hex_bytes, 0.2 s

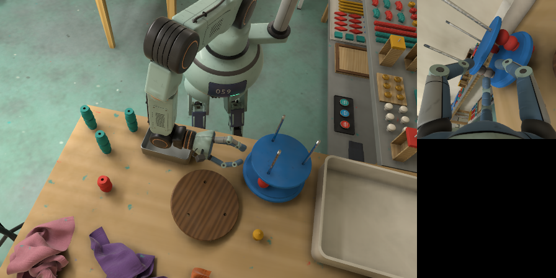R 150 852 476, 97 4 -22, -4 100 1, 41, tips 0 -33 146, 23 13 149, -23 13 149. Base. Camera 962, 5 85 52, 100 -6 0

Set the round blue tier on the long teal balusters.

800800800800800800BD68008008007EA7F380280C7F3805800800800
